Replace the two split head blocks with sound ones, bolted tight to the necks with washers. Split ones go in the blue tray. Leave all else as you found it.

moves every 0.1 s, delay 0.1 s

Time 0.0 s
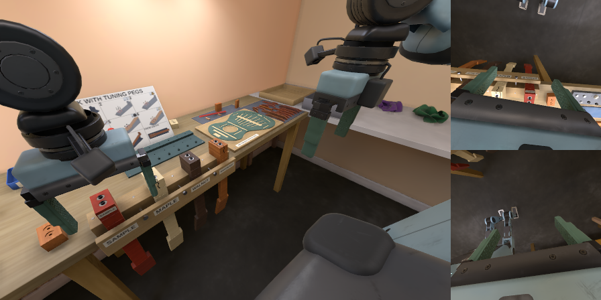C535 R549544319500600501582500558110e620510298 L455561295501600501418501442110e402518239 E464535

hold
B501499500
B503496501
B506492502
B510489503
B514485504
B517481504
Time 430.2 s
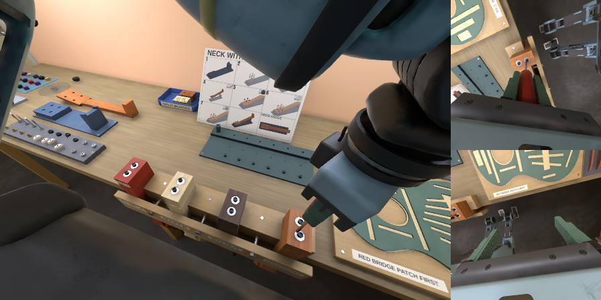C548 R602540242500600501594500465110e625506171 L535562274500600500418500443026e464487297 E520548

L500500500500503500500e500504504
L500500500500522500500e503525522
L501501501500543500500e504536529
L502501502499553500500
L501501501499554500500
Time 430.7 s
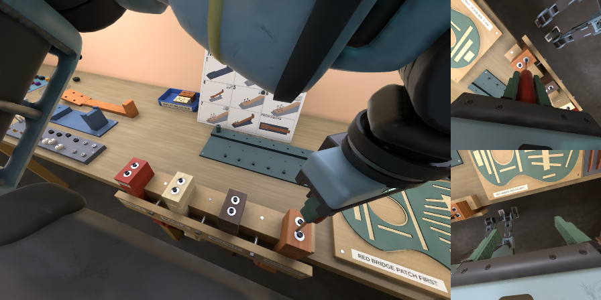C548 R602540242500600501594500465110e625506171 L536562274500600500402500482026e465496304 E520548

L501501499500554500500
L501501499500555500500e505517508
L501501499499555500500
L501501499499554500500
L501501499499553500500e503511504
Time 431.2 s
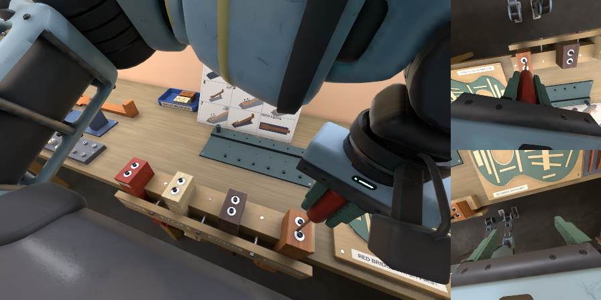C548 R602540242500600501594500465110e625506171 L536562274500600500434500575026e467507310 E520548

L501501499500553500500
L501501499500553500500e503510503
L500501499499554500500
L500501499499555500500
L500501499500555500500e503513504
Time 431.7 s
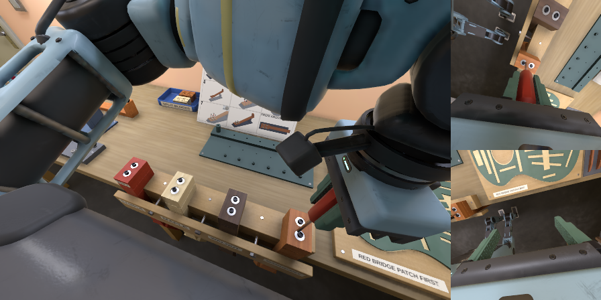C548 R602540242500600501594500465110e625506171 L536562274500600500527500596026e469514312 E520548

L500501499500555500500
L499500499500554500500
L499501499499554501500
L499501499499555501500e504513502
L499501499499554501500
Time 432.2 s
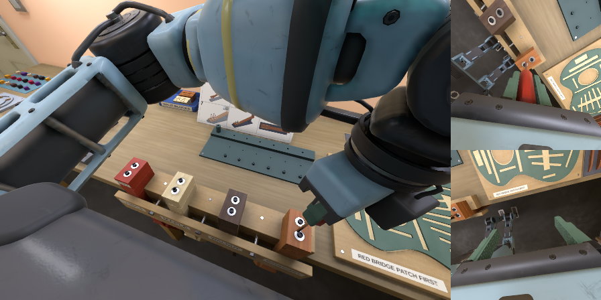C548 R602540242500600501594500465110e625506171 L536562273500600500596500526026e472522314 E520548

L498501500499554500500
L498501500499554501500e500501501
L498501500499553501500e499495500
L498501500500552501500
L499501500500553501500e501505501
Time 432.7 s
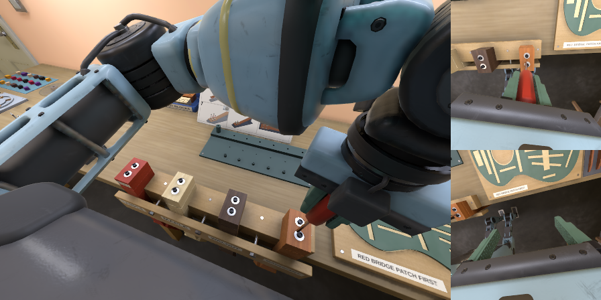C548 R602541242500600501594500465110e625506171 L536562274501600500574499433026e472525315 E520548

L499501501499553501500e501502500
L499501501499552501500
L499499501500535501500e500499500
L499496500500508501500
L499495500500480501500e497487498
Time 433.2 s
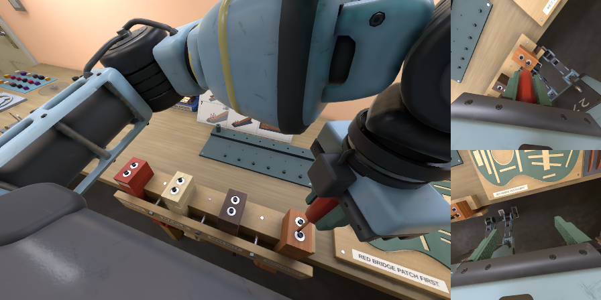C548 R602540242500600501594500465110e625506171 L535562274500600500504500400026e472526315 E520548

L500497499500459500500e497487498
L501499499501449499500
L501499499501447500500e496487498
L501500499500447500500
L501499499500446500500e496483496
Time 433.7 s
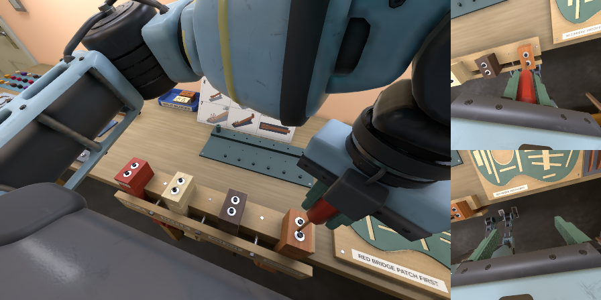C548 R602540242500600501594500465110e625506171 L535561273500600500575500434026e471520314 E520548

L501499500500446500500
L501500500500446499500
L501501500501446500500e496484495
L501499499501447500500
L501499499500446500500
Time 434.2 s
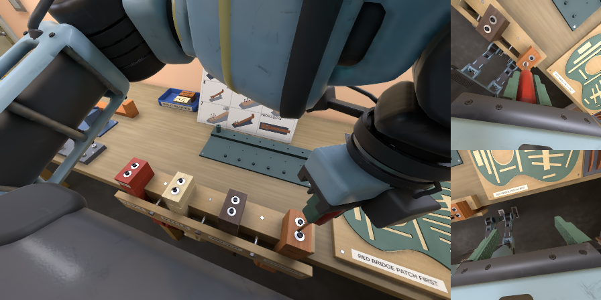C548 R602540242500600501594500465110e625506171 L536561273500600500596500528026e469512312 E520548

L500499500500446500500e495484494
L501499501500446499500
L501499500500446499500e495482492
L500500500500446500500
L500500500500447500500e497482489
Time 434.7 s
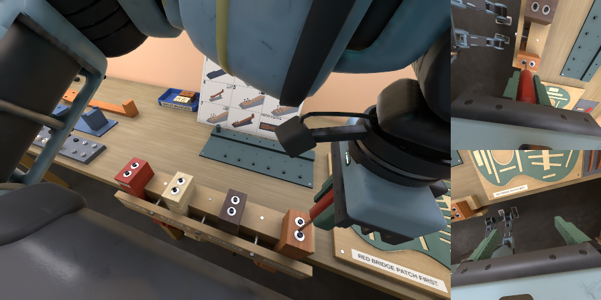C548 R602540242500600501594500465110e625506171 L536561274500600500527500596026e467503308 E520548

L500500501500447500500
L500499500500447500500e497481488
L500499500500446500500
L499500500501446500500e497480485
L499500500500447500500
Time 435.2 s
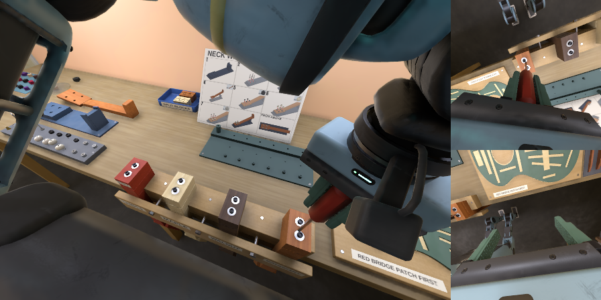C548 R602540242500600501594500465110e625506171 L536561274500600500433500574026e465493302 E520548

L499499500500449500500
L499499500500449500500e499493494
L499500500501449500500e499499499
L499500500501448500500e499499499
L499499500500448500500
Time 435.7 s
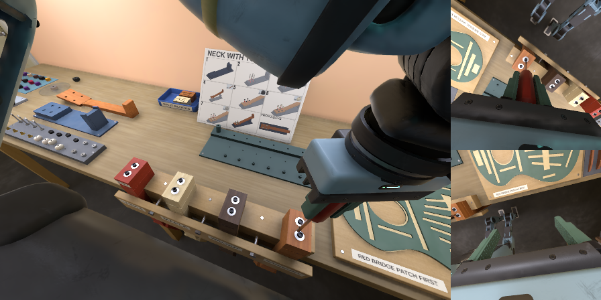C548 R602540242500600501594500465110e625506171 L536561274500600500401500487026e464487297 E520548

L499500500500459500500
L500502500500480500500
L500504500e501504503
L500504500e501508508
L500503500500500500500e501506506
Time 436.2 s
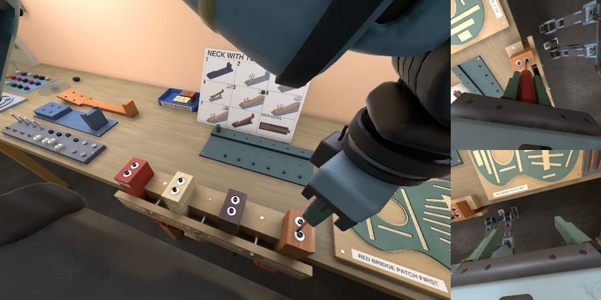C548 R602540242500600501594500465110e625506171 L535562274500600500418500443026e464485295 E520548

Le500502503
hold
hold
hold
L500501500500522500500e502525522
L501501501500545500500e504540532
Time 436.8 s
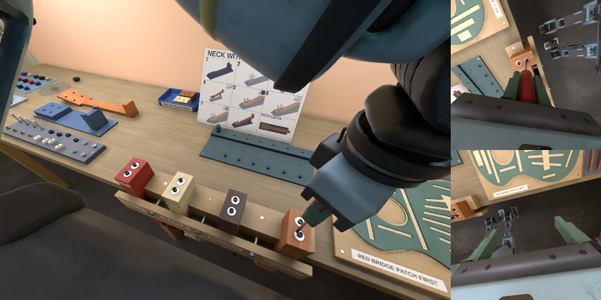C548 R602540242500600501594500465110e625506171 L535562274500600500418500443026e464487297 E520548

L502501502499552500500
L502501501499553500500
L502501499499553499500e503518511
L501501499499554500500
L501501500500554500500
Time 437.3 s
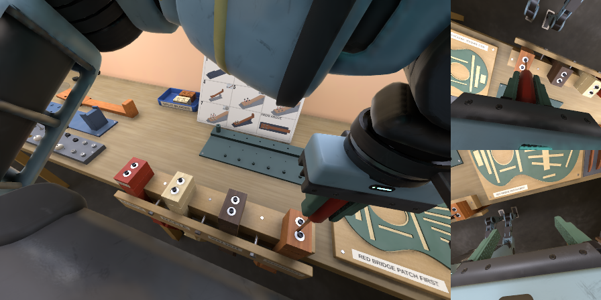C548 R602540242500600501594500465110e625506171 L536562274500600500405500530026e466502308 E520548

L501501500500553500500e505517507
L501501499499553500500e503513505
L501501499499554500500e503509503
L500501499499553500500
L500501499500553500500
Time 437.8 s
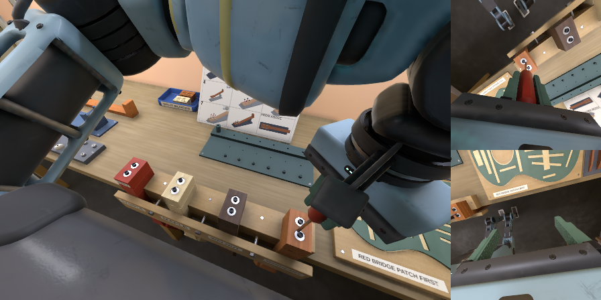C548 R602540242500600501594500465110e625506171 L536562274500600500474500597026e468510311 E520548

L500501499500554500500e504514504
L500501499499554500500
L500501499499553500500
L499501499500553500500e505513502
L499501499500554501500
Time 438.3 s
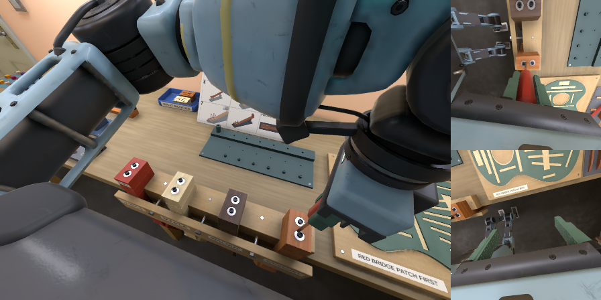C548 R602540242500600501594500465110e625506171 L536562274500600500567500574026e470518314 E520548

L499501499500554501500e503511502
L499501499499553500500e499502501
L498501500499553500500e498497500
L498501500499553501500
L499501500500553501500
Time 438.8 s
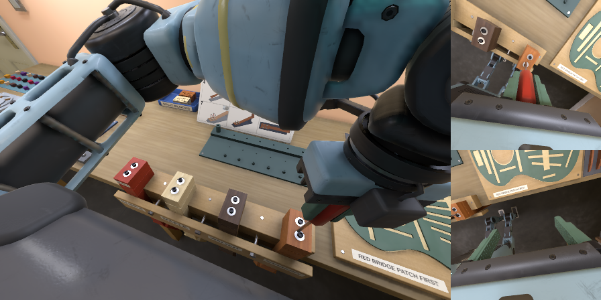C548 R602540242500600501594500465110e625506171 L536562273501600500599499483026e471521314 E520548

L499502500500553501500e503506500
L499501500499550501500e500497499
L499501500499531501500
L499501500500512501500
hold
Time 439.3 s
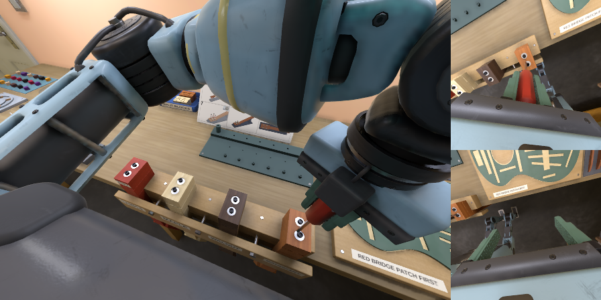C548 R602540242500600501594500465110e625506171 L536562274501600500552499414026e471524315 E520548

hold
L499501500500520501500e496487498
L498501500500541501500
L498501501500549501500e501505501
L499502501500547501500
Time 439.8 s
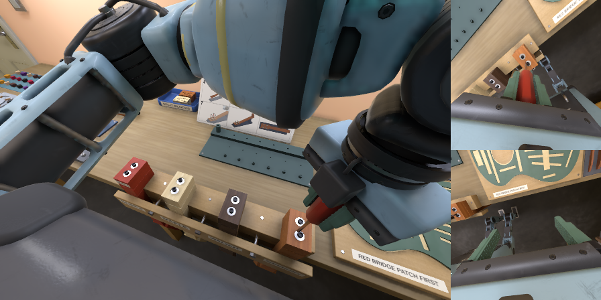C548 R602540242500600501594500465110e625506171 L535562274501600500522500402026e470521315 E520548

L499502501500529501500
L499501501500510501500
hold
hold
L500498500500495501500
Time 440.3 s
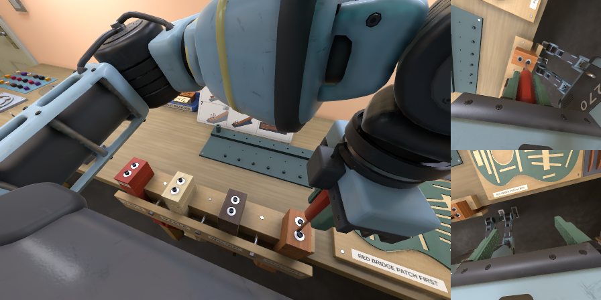C548 R602540242500600501594500465110e625506171 L535562274501600500477500403026e471525315 E520548

L500495500500487501500
L500495500501473500500e499488497
L500497499501461500500e495485498
L500499499500455500500
L500500499500454500500
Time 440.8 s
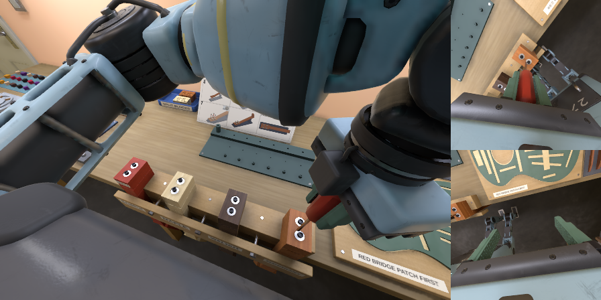C548 R602540242500600501594500465110e625506171 L535561274500600500514500401026e471520314 E520548

L500500499500454500500e496486497
L500499499501454500500
L501499499501453500500
L501500500500453499500
L501500500500453499500e496485495
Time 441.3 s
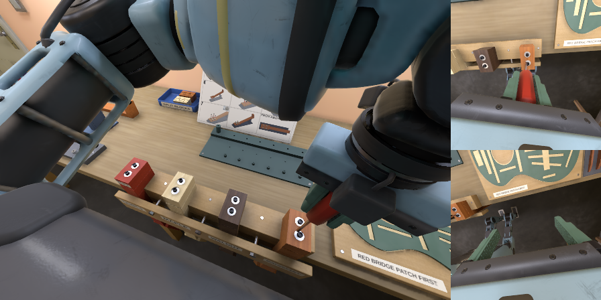C548 R602540242500600501594500465110e625506171 L536561273500600500585500447026e469514313 E520548

L501500500500453500500
L501499499500454500500
L501499499500457500500e498485493
L501501500500473500500
L501503500500490500500
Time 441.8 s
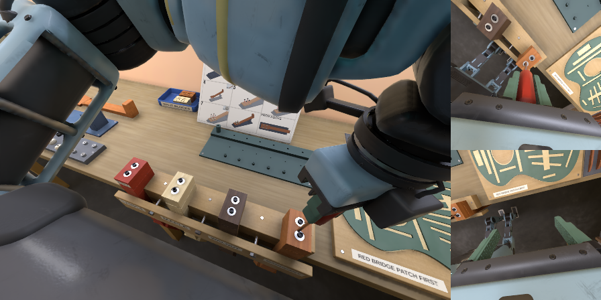C548 R602540242500600501594500465110e625506171 L536561273500600500596500529026e467506310 E520548

L500504500
L500504500
L500505500
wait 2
L500504500500507500500
L500503500499514500500
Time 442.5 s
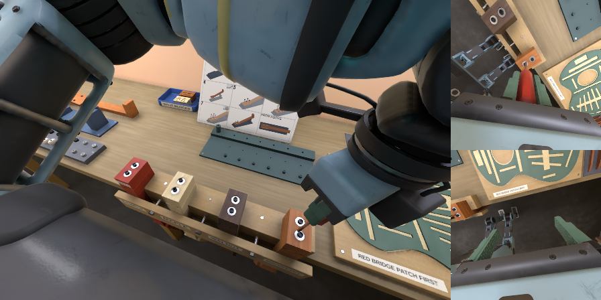C548 R602540242500600501594500465110e625506171 L536561274500600500593500538026e468506309 E520548

L499503500499516500500
L499502500499516500500
L499501500500516500500
L499500500500518501500
L499500500500529501500e502508503
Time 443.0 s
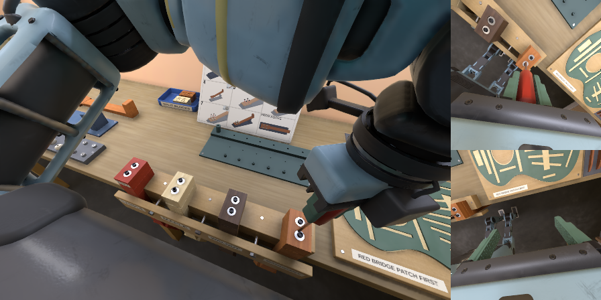C548 R602540242500600501594500465110e625506171 L536561273501600500599499512026e468509311 E520548

L499500500499540500500
L499500500499545500500e501512505
L499500501500545500500
L500500500500545500500
L500500500500542500500e503511503
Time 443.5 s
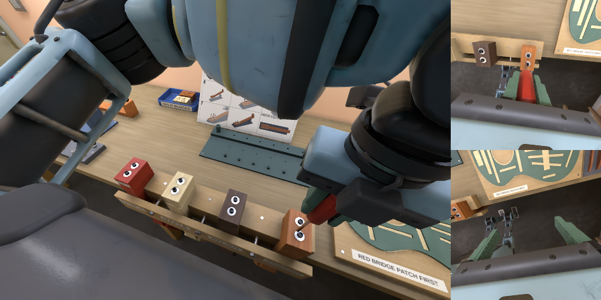C548 R602540242500600501594500465110e625506171 L535561274500600500584500445026e469514313 E520548

L500500501500526500500
L499500500500510500500
hold
hold
L500500501499522500500
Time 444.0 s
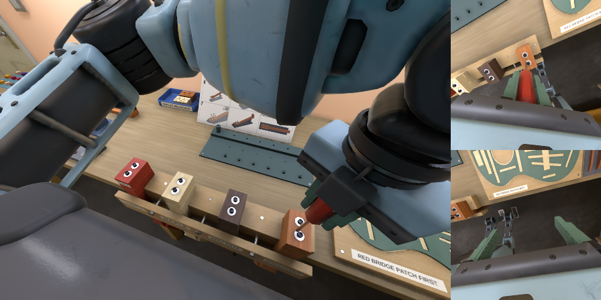C548 R602540242500600501594500465110e625506171 L535562274500600500555500416026e470518314 E520548

L500501501499545500500e502512503
L500501501500553500500
L500500501500550500500
L500500501500531501500
L500500500500511500500
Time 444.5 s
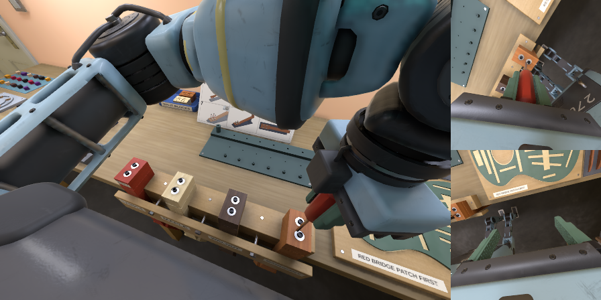C548 R602540242500600501594500465110e625506171 L535562274500600500487500401026e471524315 E520548

hold
L500500500500500500500
hold
L500497500500495500500
L500495500500488500500e497491499
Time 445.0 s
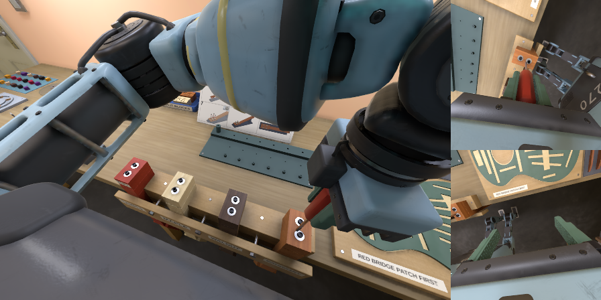C548 R602540242500600501594500465110e625506171 L535562274500600500477500403026e472525315 E520548

L500496499500472500500e497488498
L500498499500457500500e497486497
L500499499501451500500
L500499499501450500500
L501500499500449500500e497488497
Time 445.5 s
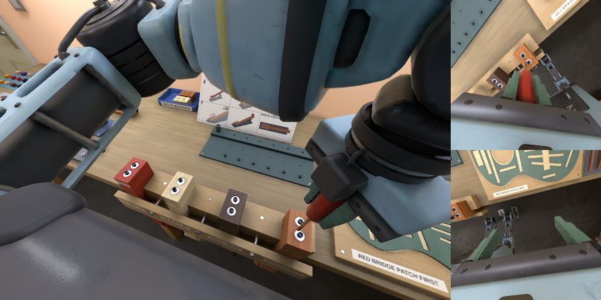C548 R602540242500600501594500465110e625506171 L535560274500600500535500406026e470518314 E520548

L501500499500449500500
L501499500500449499500e496484495
L501500500500450499500
L500500500500449500500
L500499499500449500500e497483493
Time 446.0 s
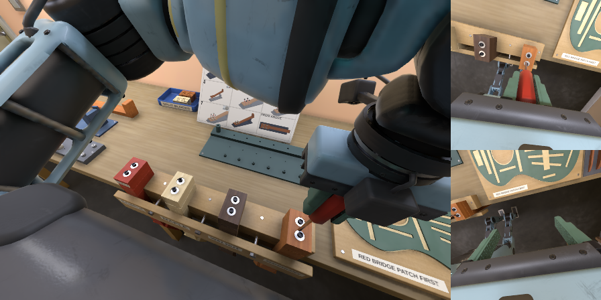C548 R602540242500600501594500465110e625506171 L536560273501600500597499474026e468511312 E520548

L501499500501449500500
L501499500501449500500e497482492
L501500500500450500500
L501500500500450500500e497483491
L501500501500449500500
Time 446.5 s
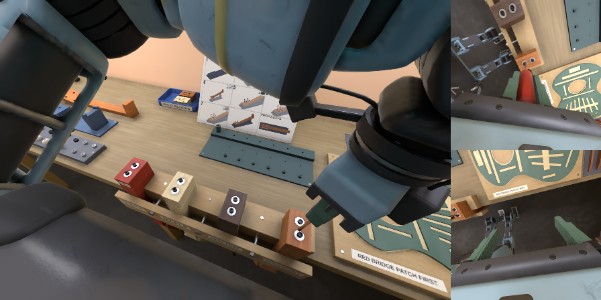C548 R602540242500600501594500465110e625506171 L536560274500600500577500563026e467503308 E520548

L500499501500449500500e496482489
L500500501500449500500
L500500501500449500500e498493495
L500499500500450500500e499497498
L499499501501449500500e499498499
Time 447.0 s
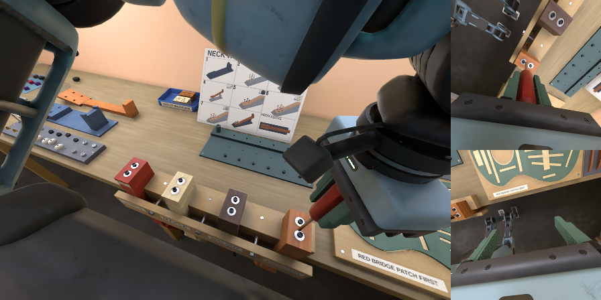C548 R602540242500600501594500465110e625506171 L536560274500600500493500600026e465495303 E520548

L499500501501449500500e499499500
L499501501500453500500e499500501
L500502500500470500500
L500503500
L500503500
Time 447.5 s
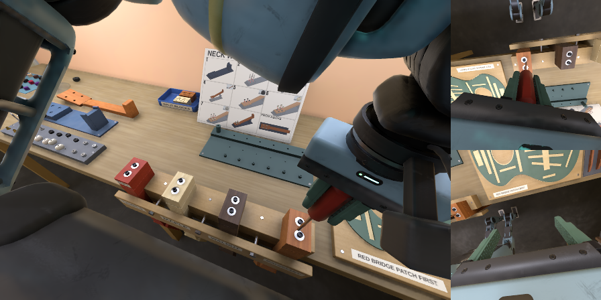C548 R602540242500600501594500465110e625506171 L536561275500600500422500563026e465494303 E520548

L500503500
hold
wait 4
L500499500
L500499500500499500500
hold
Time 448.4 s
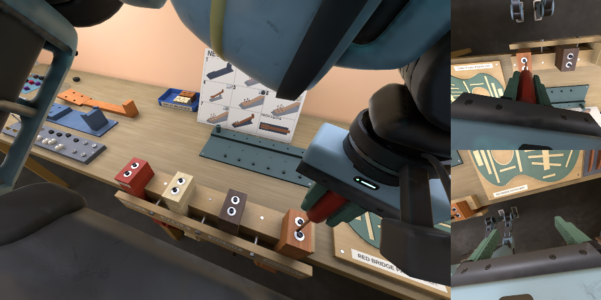C548 R602540242500600501594500465110e625506171 L536562274500600500422500562026e465495303 E520548

hold
L500500499500521500500
L500500499500541500500
L500500499499548500500e503518511
L500500500499549500500
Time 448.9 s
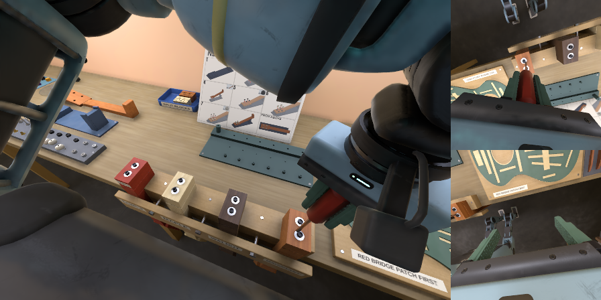C548 R602540242500600501594500465110e625506171 L536562274500600500443500582026e466498306 E520548

L500500499499549500500e504516508
L500500499499549500500
L500500499500550500500
L500501499500550500500e504515506
L500500499500549500500
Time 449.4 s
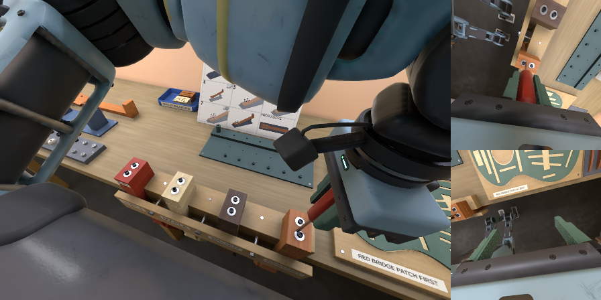C548 R602540242500600501594500465110e625506171 L536562274500600500531500595026e467507310 E520548

L500500499499549500500e503513505
L499500499499549500500
L499500499499549500500
L499500499499549500500e503514504
L500500500499546500500
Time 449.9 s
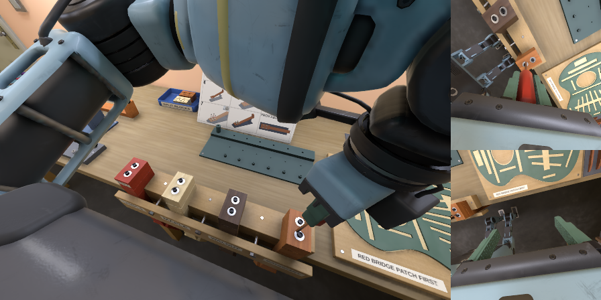C548 R602540242500600501594500465110e625506171 L536562273500600500595500533026e469515313 E520548

L500500500500529500500
hold
hold
hold
L499500500499519500500
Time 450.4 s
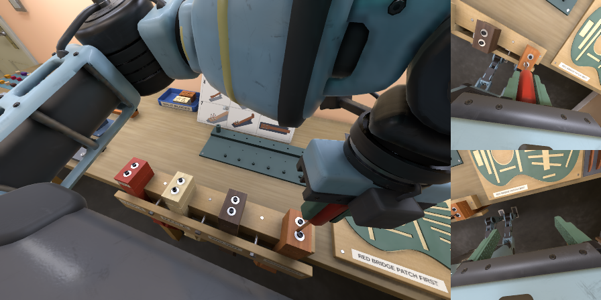C548 R602540242500600501594500465110e625506171 L536562273500600500599500489026e470518314 E520548

L499500500499538500500e502509502
L499500500500545501500
L499500500500544500500e501502500
L500500500500545500500e498497500
L499500501500544500500
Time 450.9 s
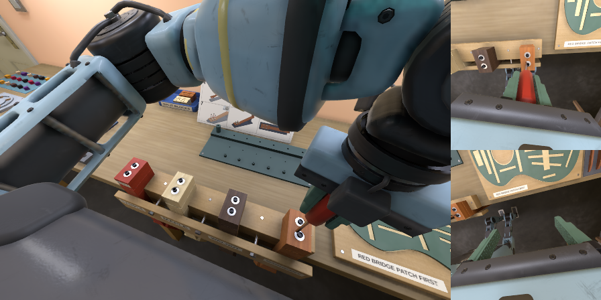C548 R602540242500600501594500465110e625506171 L535562273500600500575500434026e471522314 E520548

L500500501499545500500e501502500
L500500501499545500500e498494499
L500500501500545500500
L500500500500542500500e502506501
L500500500500526500500
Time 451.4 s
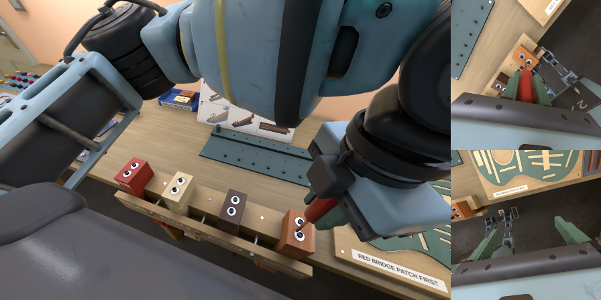C548 R602540242500600501594500465110e625506171 L535562274500600500501500400026e470521315 E520548

L500500501500509500500
hold
hold
L500497500500495500500
L500494499500488500500
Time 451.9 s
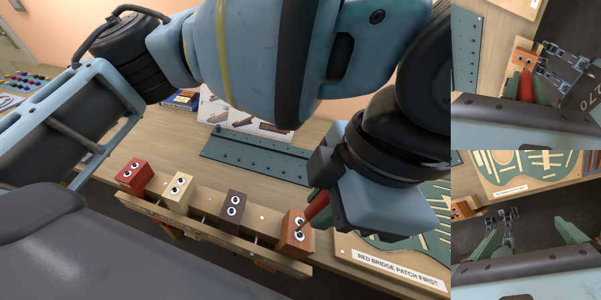C548 R602540242500600501594500465110e625506171 L535562274500600500478500403026e471523315 E520548

L500495499500473500500
L500498499500458500500e498488497
L500500499501450500500
L500500499501449500500e496484496
L500500499500449500500
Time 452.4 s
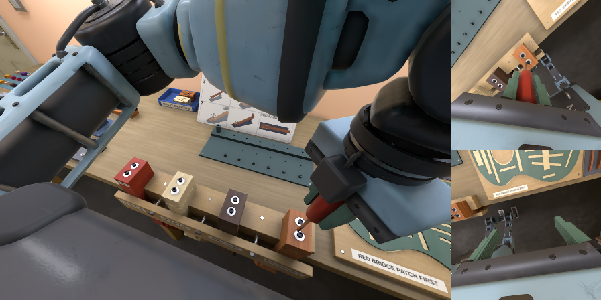C548 R602540242500600501594500465110e625506171 L535561274500600500535500406026e470518314 E520548

L501499499500449500500e495484496
L501499500500450500500
L501499500501449500500e497484494
L501500500501449500500
L501500499500450499500e496483493
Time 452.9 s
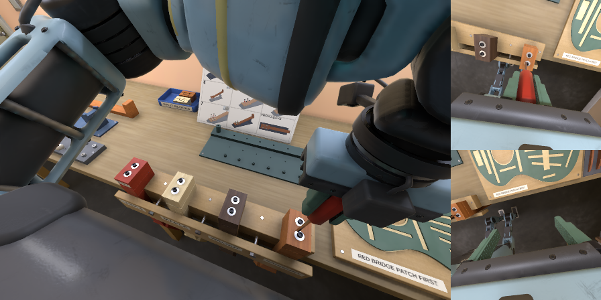C548 R602540242500600501594500465110e625506171 L535561273500600500597500474026e468510311 E520548

L501500500500449499500
L501499500500449500500e497483491
L501499500500449500500
L501499500501450500500e497482490
L500499500500450500500
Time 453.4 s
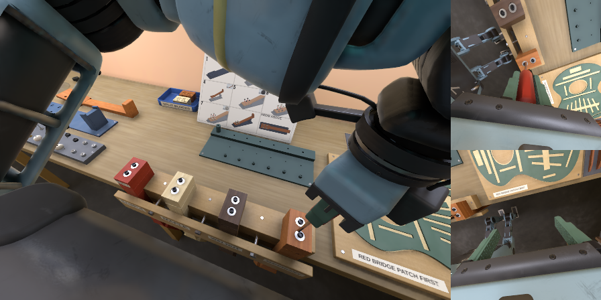C548 R602540242500600501594500465110e625506171 L536560273500600500577500564026e466501307 E520548

L500500500500449500500
L500501501500449500500e499493495
L500500501501450500500e499498498
L500499501500449500500e498498499
L500499501500449500500e499498499
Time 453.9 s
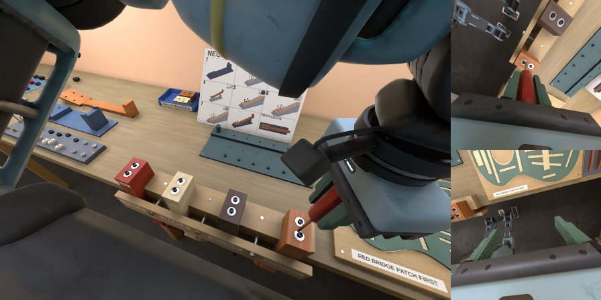C548 R602540242500600501594500465110e625506171 L536561274500600500494500600026e465495304 E520548

L500499501501449500500e499497498
L499501500501453500500e500502502
L499502500500470500500
L500503501
L500504500
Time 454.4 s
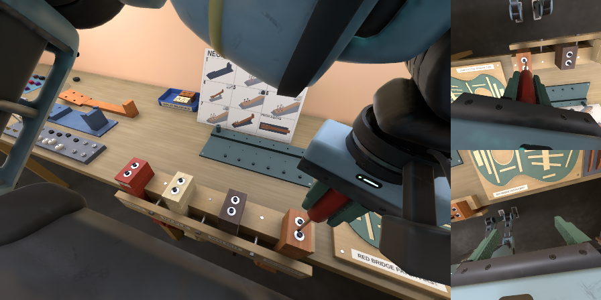C548 R602540242500600501594500465110e625506171 L536561274500600500422500563026e465495304 E520548

L500503500
hold
L500500500
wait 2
L500500499500520500500
L500500499500541500500
